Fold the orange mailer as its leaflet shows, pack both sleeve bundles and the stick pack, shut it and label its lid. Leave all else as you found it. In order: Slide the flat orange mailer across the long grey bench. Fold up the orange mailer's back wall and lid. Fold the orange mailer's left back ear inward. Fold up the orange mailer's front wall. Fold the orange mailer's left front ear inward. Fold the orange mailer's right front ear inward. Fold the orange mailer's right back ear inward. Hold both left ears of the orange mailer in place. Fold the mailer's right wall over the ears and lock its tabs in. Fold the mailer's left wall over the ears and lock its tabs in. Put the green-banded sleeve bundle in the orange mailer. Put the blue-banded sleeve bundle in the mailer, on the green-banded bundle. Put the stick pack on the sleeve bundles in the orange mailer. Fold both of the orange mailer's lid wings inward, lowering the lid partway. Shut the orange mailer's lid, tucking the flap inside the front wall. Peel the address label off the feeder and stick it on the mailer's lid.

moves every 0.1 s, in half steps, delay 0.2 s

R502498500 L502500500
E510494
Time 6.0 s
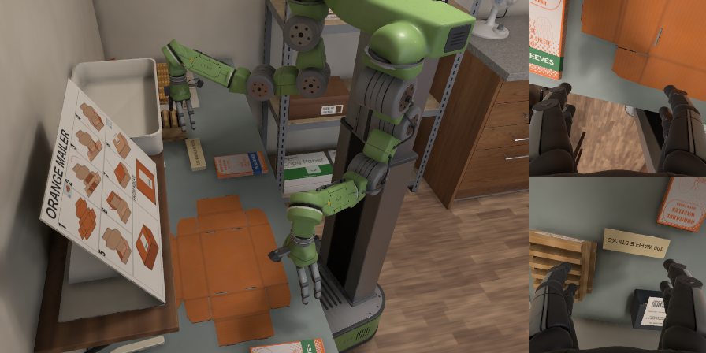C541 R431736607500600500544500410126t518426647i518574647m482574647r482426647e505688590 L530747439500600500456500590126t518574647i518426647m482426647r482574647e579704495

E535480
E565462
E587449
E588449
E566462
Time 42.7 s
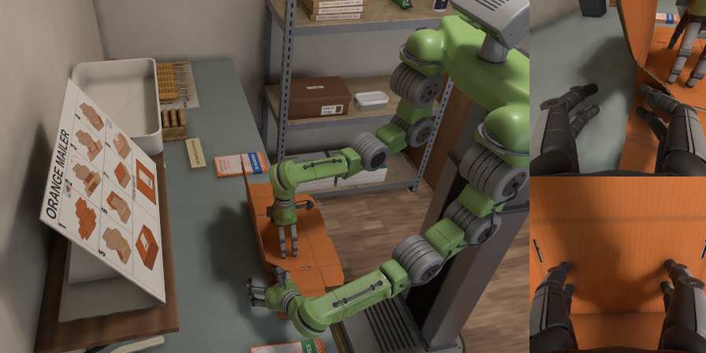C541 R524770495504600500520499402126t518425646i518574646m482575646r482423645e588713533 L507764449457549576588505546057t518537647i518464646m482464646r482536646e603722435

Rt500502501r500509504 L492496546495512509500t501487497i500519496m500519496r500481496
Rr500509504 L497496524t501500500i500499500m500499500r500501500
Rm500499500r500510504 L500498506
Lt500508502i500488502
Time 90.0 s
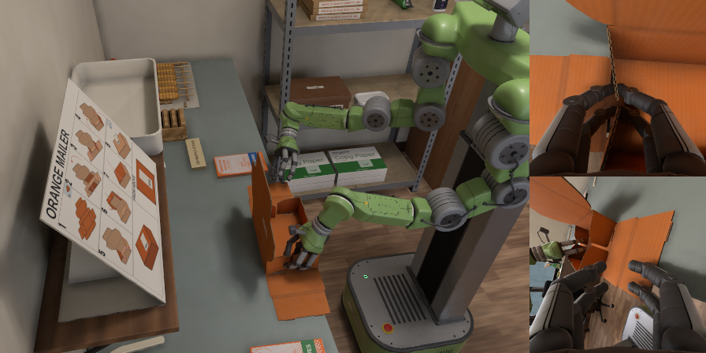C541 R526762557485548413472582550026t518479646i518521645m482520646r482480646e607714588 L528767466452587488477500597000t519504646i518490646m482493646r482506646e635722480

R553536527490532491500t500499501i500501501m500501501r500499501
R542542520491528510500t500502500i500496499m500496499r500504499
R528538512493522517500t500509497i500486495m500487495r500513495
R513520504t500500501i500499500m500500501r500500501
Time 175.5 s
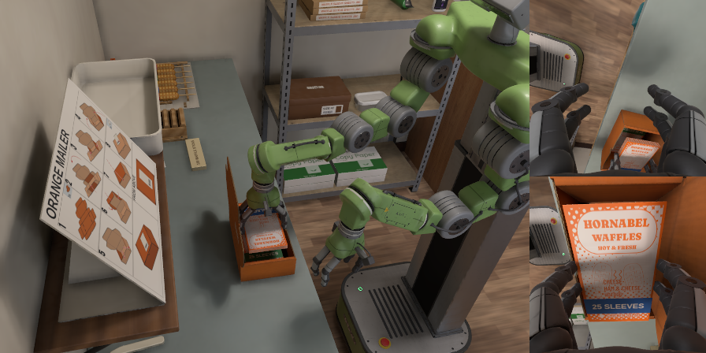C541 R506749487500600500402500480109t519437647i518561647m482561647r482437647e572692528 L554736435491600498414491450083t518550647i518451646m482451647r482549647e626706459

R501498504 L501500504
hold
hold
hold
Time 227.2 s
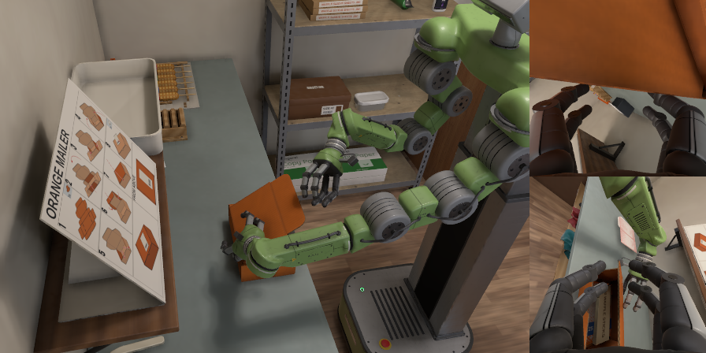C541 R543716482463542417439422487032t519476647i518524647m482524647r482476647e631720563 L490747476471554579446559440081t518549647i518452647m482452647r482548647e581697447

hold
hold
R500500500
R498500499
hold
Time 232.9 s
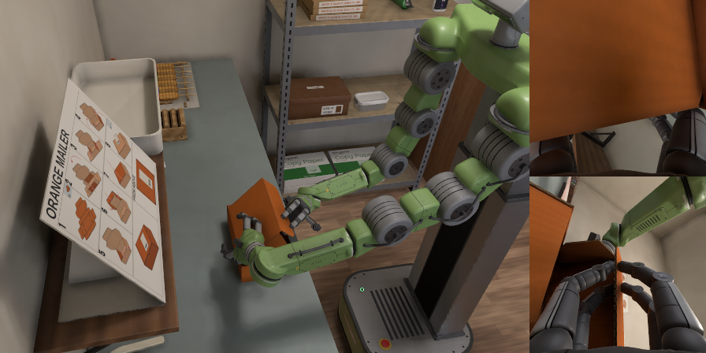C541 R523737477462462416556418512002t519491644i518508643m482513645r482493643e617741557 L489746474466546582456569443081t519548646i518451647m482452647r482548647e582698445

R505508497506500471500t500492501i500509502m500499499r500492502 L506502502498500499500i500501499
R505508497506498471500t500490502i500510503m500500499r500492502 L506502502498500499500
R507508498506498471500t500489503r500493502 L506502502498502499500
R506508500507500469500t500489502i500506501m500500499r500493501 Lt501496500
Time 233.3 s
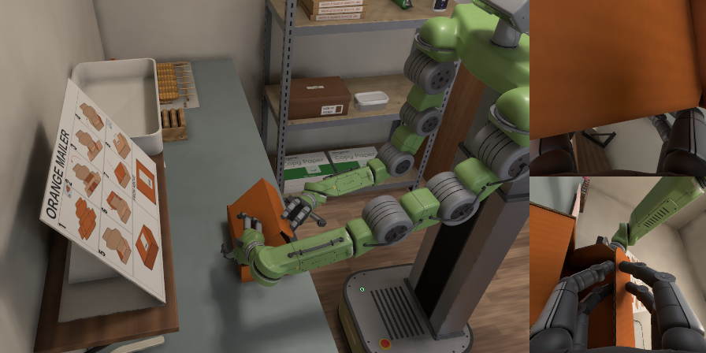C541 R523738477455473415539408508011t519486645i518513644m482519646r482487645e622741559 L489746474466547581456568442082t518549647i518452647m482452647r482548647e582698445

R507506498507500469500t500495501i500505501m500499500r500494501 L505500504498502499500
R507504498507500469500t500499500i500504501
R506504500506498471500t500502499m500494499 L505502504498502501500
R506506500507498469500t500502500m500491499 L505502504498502501500
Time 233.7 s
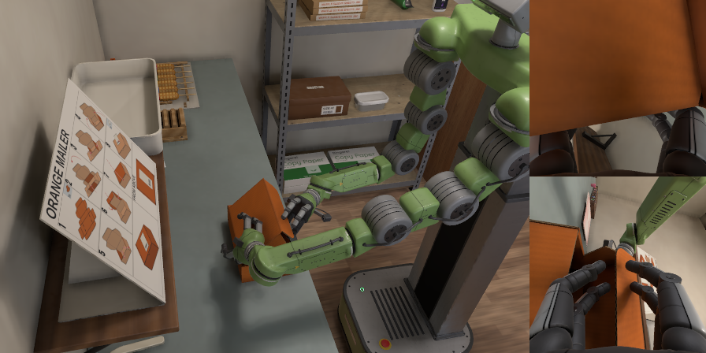C541 R525740477451487414519402504029t519475647i518520646m482528647r482479646e627740561 L489746474467548581455567442081t519549647i518451646m482452647r482548647e582698445

R506508500507500469500i500501500m500489498r500499500 L505502504496502501500t500497500
R504508499507500467500i500501500 L505502504496502501500
R504506499507500467500m500487498r500499500 L505502504498502501500i500501501
R502504499507498467500i500501500m500485498 L505502504498502501500
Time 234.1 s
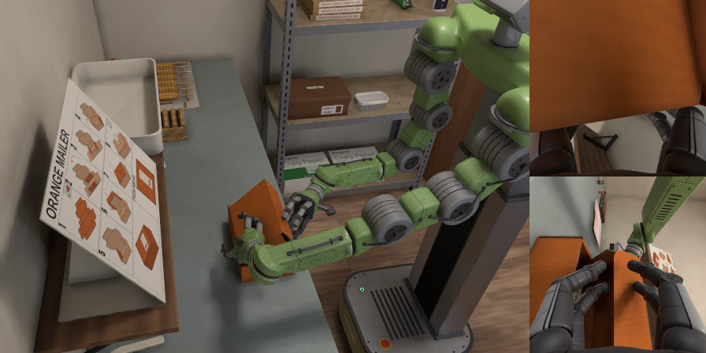C541 R527741478450500413500400500029t519477647i518522647m482530647r482478647e629737562 L489746474468549581453566441081t519549647i518451646m482452647r482548647e581698445

R502504499507498467500m500484497 L506502502496502501500
R502506499507500467500m500484497 L505502504496502501500t500496500
R502506501507500467500m500486497 L505502504496502501500
R504504501507500469500 L505502504498502501500
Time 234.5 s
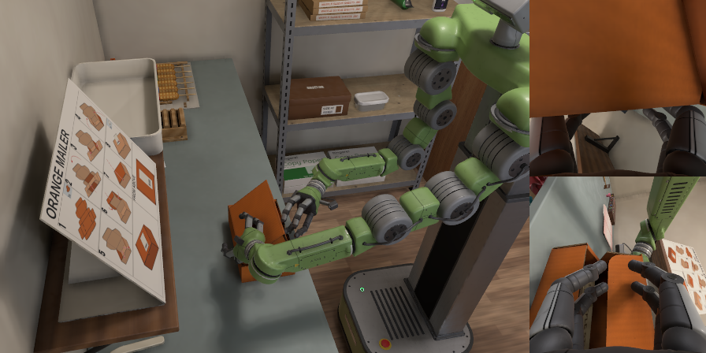C541 R528741478452514413480402496030t519477647i518523647m482523646r482477647e629735562 L490747474469550581451564441081t519549647i518451647m482452647r482548647e582698445

R501502502506500479500m500496500
Rm500500501
Rm500503501
Rm500505502 L503500503498500499500t500498501
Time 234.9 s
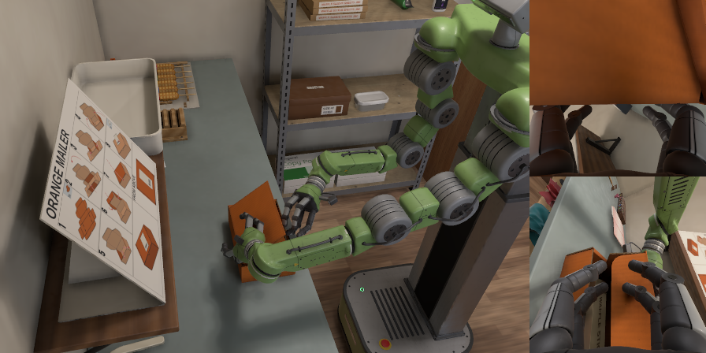C541 R528742478455525414464407492030t519477647i518523647m482513644r482477647e628733561 L490747474469551580450563441081t519548646i518451647m482452647r482548647e582698445

Rm500506502 Li500502500
R500498500m500508502
R500498500m500509502
R502502499501498490500m500510503 L504500501495500503500
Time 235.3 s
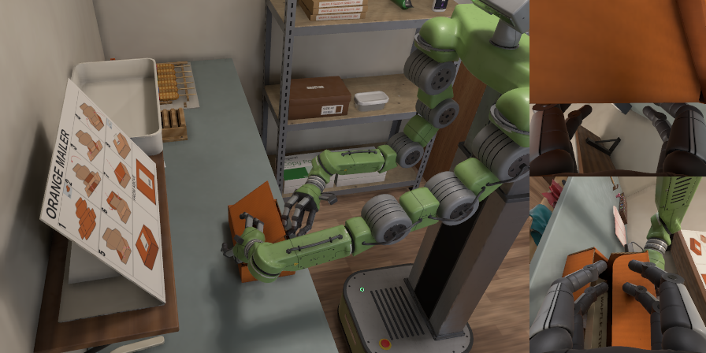C541 R528743478455525414463407492030t519477647i518523647m482515645r482477647e628733561 L490747474469551580450563441081t518548647i518451647m482452647r482548647e582698446

R504506499504498480500m500511503 L504502499492502506500t500498500
R506510500505498476500m500510503 L506504500490504507500
R508514500505498476500m500509502e487484494 L510506503488506507500i500503500e503508503
R512522501505498476500e491490495 L511508505483510508500t500501500e507508510
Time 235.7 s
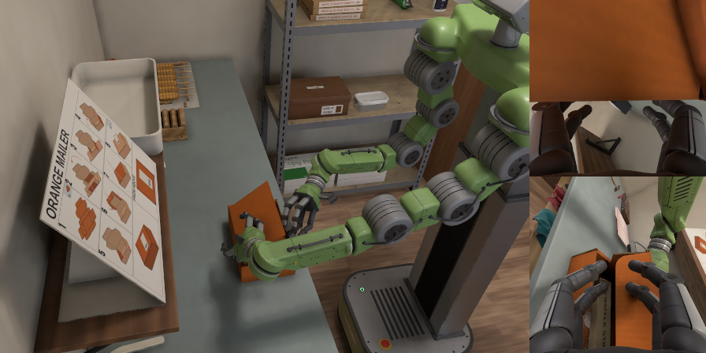C541 R529744478458530414456411490030t519477647i518523647m482521646r482477647e626732561 L490747474468553579448560439080t518547647i518450647m482452647r482548647e583699446

R514526502506500479500e492498498 L510510507478512511500i500504500e511510513
R514526502505500483500m500507501e496506499 L512514508478510512500t500502500e516516517
R514512502504500487500 L510510507478508512500
R518506503503500488500 L512514508477506514500t500501499i500505500
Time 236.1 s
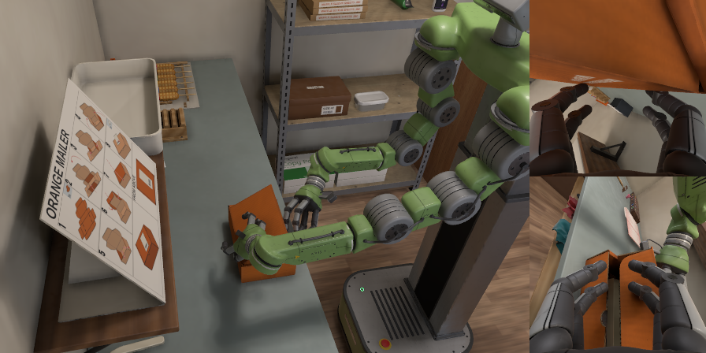C541 R532749479464540416442419487030t519477647i518523647m482523647r482477647e626731561 L491748475469560573441548436081t518547647i518450646m482452647r482548647e585700448

R524502505503500490500 L512516510475506514500
R526488505502500486500 L512518510475504516500
R522474504503500482500m500505501 L508514508475504516500
R513468504504498480500m500497500 L508514508476500518500i500505501
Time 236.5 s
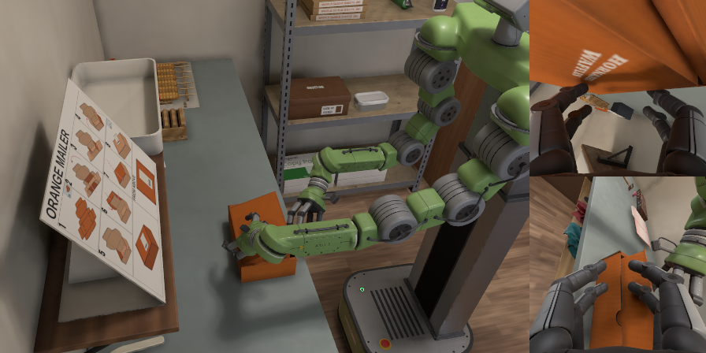C541 R536751479466543416437423486030t519477647i518523647m482527647r482477647e628730562 L492749476466567566436535432082t518548646i518451646m482452647r482548647e589705452

R504468501505498481500m500494499 L506512510476500518500
R496468499505500481500 L504510507484498512500
R492470498505500481500 Lt500499501
R494482498
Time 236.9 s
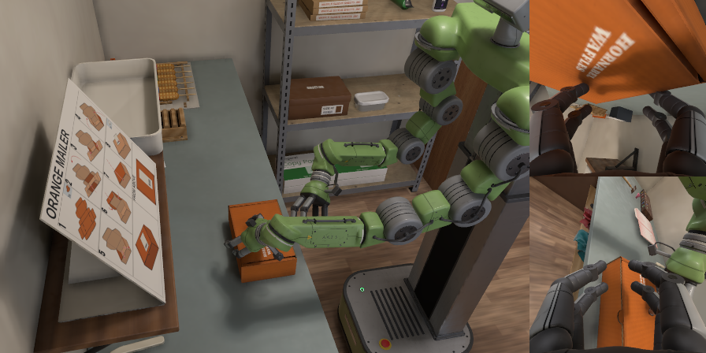C541 R538745480473550417428433483030t519477647i518523647m482525647r482477647e625727560 L493751477459572556432516428081t518549646i518452646m482452647r482548647e595710456

L501508502498500501500
R500498500
Li500505501
hold
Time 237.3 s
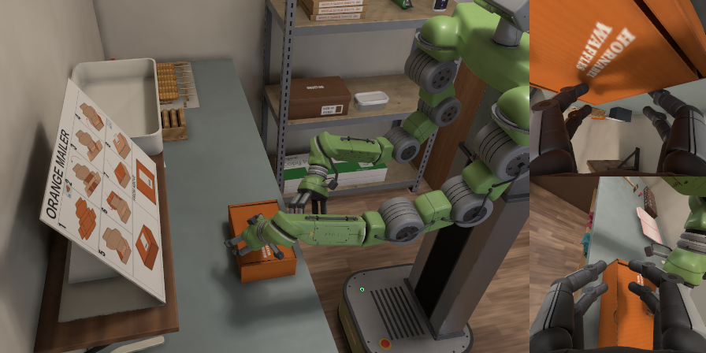C541 R538742480477553418423438482030t519477647i518523647m482524647r482477647e622726559 L493751477458573555432515428082t518549647i518451646m482452647r482548647e595710456

hold
R494466515504504499500 L498466499498500501500t500497500i500506501m500503500r500497500
R486436535510506501500 L495428495494502500500t500493499i500511500m500509499r500491499
R473440565518512501500 L503418482489506503500t500489499i500515499m500516499r500484499
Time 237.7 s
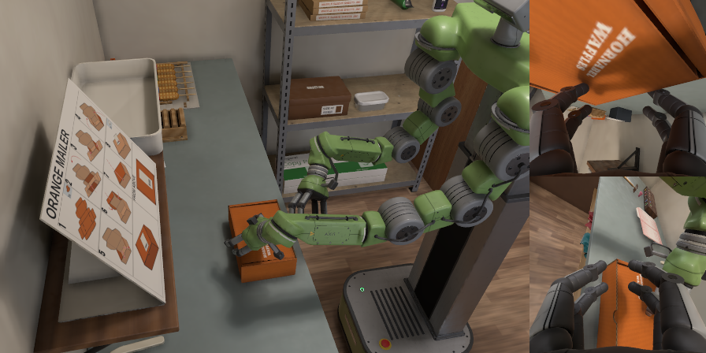C541 R537740480476554419423439482030t519477647i518523647m482523647r482477647e622725559 L493750477459573554432515428079t518548647i518453647m482452647r482548647e595709456

R466472590527518501500m500499500 L522448473483508501500t500491499
R461488603531522502500 L531470469481510501500t500500501i500497500m500498500r500502500
R458492606532524505500 L533478470482512499500t500500501i500495500m500496500r500504500
R456496606531524507500 L534484468482512499500t500501500
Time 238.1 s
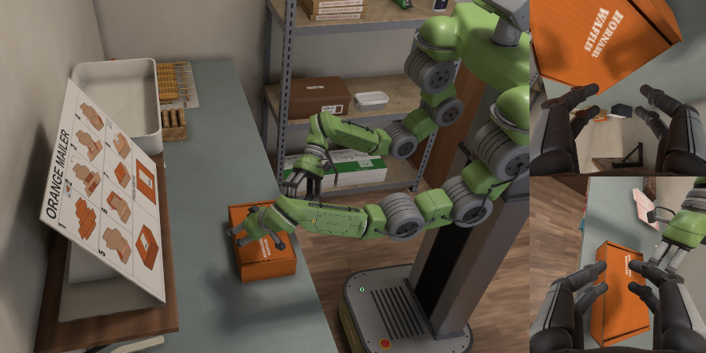C541 R530732497467565432422441481030t519477647i518523647m482523647r482477647e619721559 L496738472460578549429507430057t518539646i518466646m482465646r482535646e595705455

R454498605531526507500i500499500r500501500 L534490468482512497500t500497499i500502500m500502500r500498500
R456500604531526509500 L536490469482512497500i500505500m500504500r500496500
R456500604528526510500 L539490472482512497500t500494499i500510499m500510499r500490499
R457500606528526510500 L541492472482512499500t500496500i500503500m500504500r500496500
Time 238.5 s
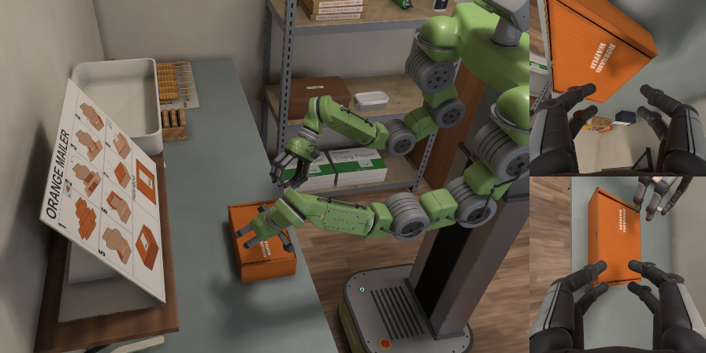C541 R520731519454575453421441482030t519477647i518523647m482523647r482477647e617719560 L503736465465584542423500436059t518538646i518463646m482463646r482537646e597704454

R456498606528526512500t500501500 L542494470482512497500t500496500i500504500m500504500r500496500
R456500606530526513500 L542494470480512496500t500499501i500501501m500501501r500499501
R458502598527524514500 L544494471483512495500t500496501i500504501m500504501r500496501
R473500565518516509500 L543496473483512495500t500496500i500504500
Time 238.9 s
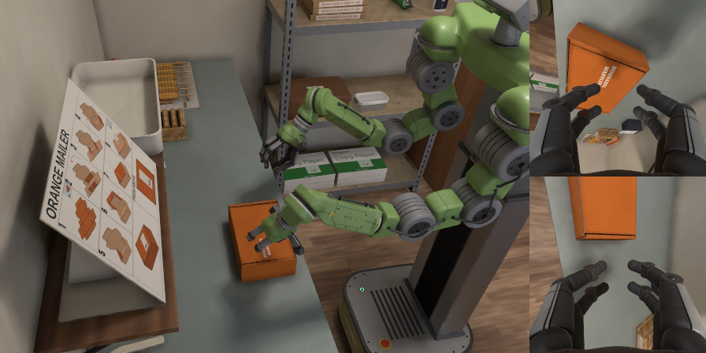C541 R511731541442578477423438484028t519478647i518522647m482523647r482478647e615719561 L511734459469589533418493443049t518533646i518468646m482468646r482532646e601704454

R490500526507508504500 L546496471483512495500t500495500i500505500m500505500r500495500
R501500504 L547496472483514495500t500495500i500504500m500504500r500495500
L547496472483514495500t500495500i500505500m500506500r500494500
L547498472483514495500t500495500i500505500
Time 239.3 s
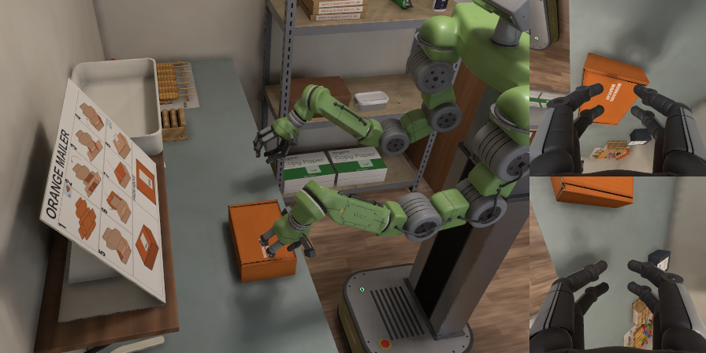C541 R507731550437577487424436485028t519478647i518522647m482523647r482478647e614719561 L520734453474594524413489452039t518528647i518473647m482473647r482527647e606704455

L549498472483512493500t500498499i500503499m500503499r500497499
L549498472485512494500t500494499i500509498m500508498r500491498
L549498472485514494500t500496500i500504500m500505500r500495500
L551498473483514493500i500503501
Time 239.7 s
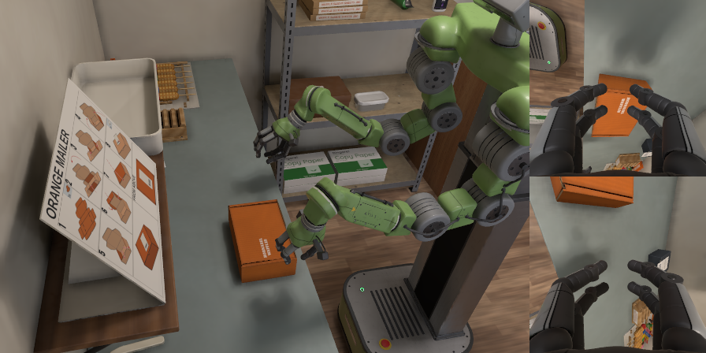C541 R507732550437577488424436485028t519478647i518522647m482523647r482478647e614720561 L530734446479597515409487461029t518523646i518478646m482478646r482522646e611705455

L553498473483514493500t500497501i500502501m500503501r500497501
L553498473484514491500t500496500i500504500m500504500r500496500
L553498473486514492500t500495500i500505500m500505500r500495500
L555500474486514492500t500495500i500505500m500505500r500495500
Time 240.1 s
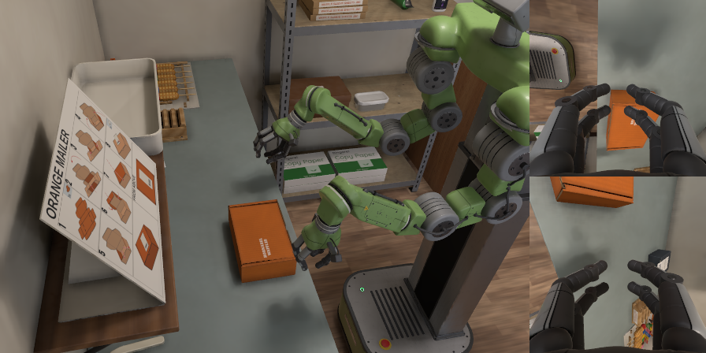C541 R507732550437577488425436485028t519478647i518522647m482523647r482478647e614720561 L540734441485599506405487472019t518518647i518483647m482483647r482516647e617705456

L553500475486512492500t500496500i500505500m500504500r500496500
L533498485491508495500t500499500i500501500m500501500r500499500
Lt500496499i500506498m500507498r500493498
L502500499t500498500i500501500m500501500r500499500
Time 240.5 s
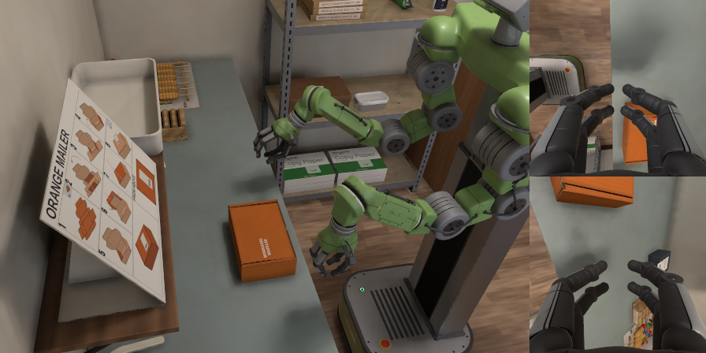C541 R507731550437577488425436485028t519478647i518522647m482523647r482478647e614720561 L550733436489599498402489481009t518513646i518488646m482488647r482512647e623705457

Lt500497499i500504498m500504498r500496498
Lt500500501i500499501m500498501r500502501
B506500501
B518501502
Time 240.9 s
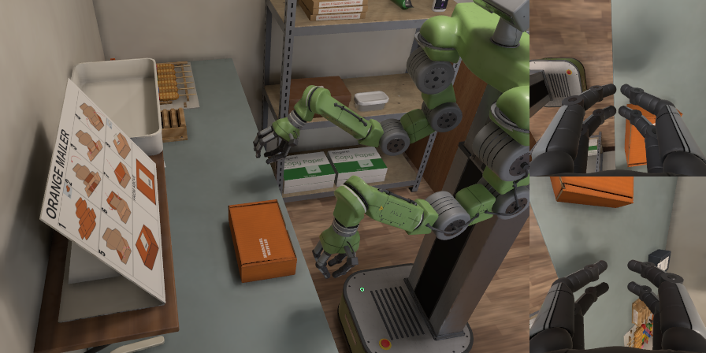C541 R507732550437577488425436485028t519478647i518522647m482523647r482478647e614720561 L550734435489599498402489481005t518511646i518490646m482491646r482509646e623705457

B532502504
B543503505
B550503506
B553503506
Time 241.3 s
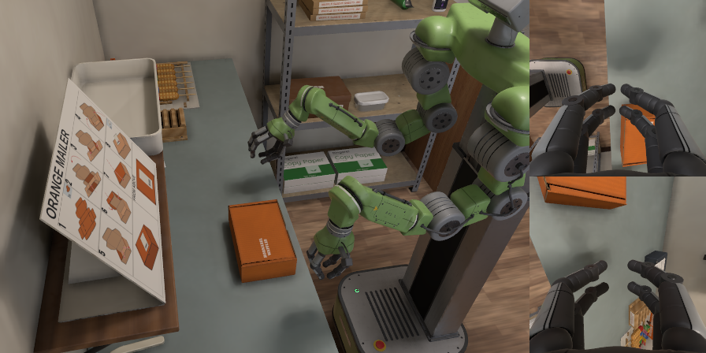C541 R497731546437577487425436485028t519478647i518522647m482523647r482478647e603720558 L541733432489599498403489480006t518511647i518489647m482489647r482511647e613705454

B551503505
B545503505
L510494503 B535502504
B523501503
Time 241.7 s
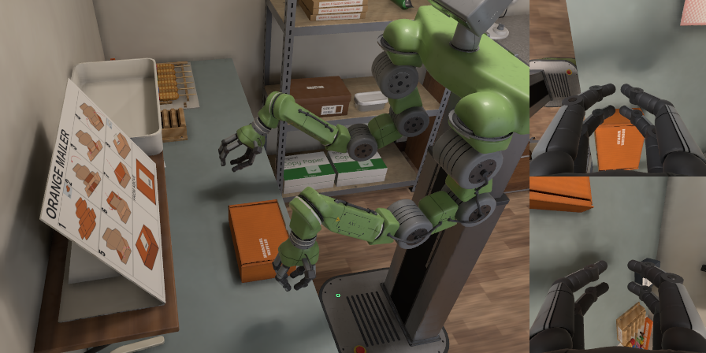C541 R475732537438577486425436483028t519478647i518522647m482523647r482478647e583720552 L521734424490599498403490479006t518511647i518489647m482489647r482511647e594705448

B510500501
hold
hold
hold
